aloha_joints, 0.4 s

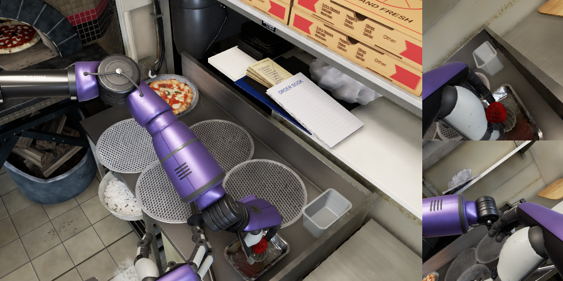R joints 48 18 -70 97 -144 24 -88, 687 256 1190, -19 92 -34, 98 20 0, 106, tips 26 16 218, 41 148 219, 11 148 219, -17 71 116, -37 68 104. L joints 85 27 -118 69 -126 63 -73, 942 401 953, 0 0 -100, -72 -69 0, 34, tips 25 -42 218, 26 -125 219, 11 -79 109, -18 -75 98, -39 -73 89. Torso joints 719. Camera 853 -234 2106, -8 69 -72, 99 12 0
[1.476, 0.473, -2.068, 1.212, -2.204, 1.106, -1.268, 0.20, 0.025, -0.042, 0.218, 0.026, -0.125, 0.219, 0.011, -0.079, 0.109, -0.018, -0.075, 0.098, -0.039, -0.073, 0.089, 0.831, 0.317, -1.223, 1.694, -2.520, 0.417, -1.532, 0.63, 0.026, 0.016, 0.218, 0.041, 0.148, 0.219, 0.011, 0.148, 0.219, -0.017, 0.071, 0.116, -0.037, 0.068, 0.104, 0.719]

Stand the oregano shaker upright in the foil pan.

[1.475, 0.472, -2.067, 1.211, -2.202, 1.105, -1.269, 0.32, 0.026, -0.026, 0.218, 0.026, -0.138, 0.219, 0.011, -0.075, 0.122, -0.018, -0.073, 0.104, -0.038, -0.069, 0.096, 0.832, 0.316, -1.223, 1.694, -2.520, 0.417, -1.532, 0.63, 0.027, 0.016, 0.217, 0.041, 0.147, 0.219, 0.011, 0.147, 0.219, -0.017, 0.071, 0.116, -0.037, 0.068, 0.104, 0.719]
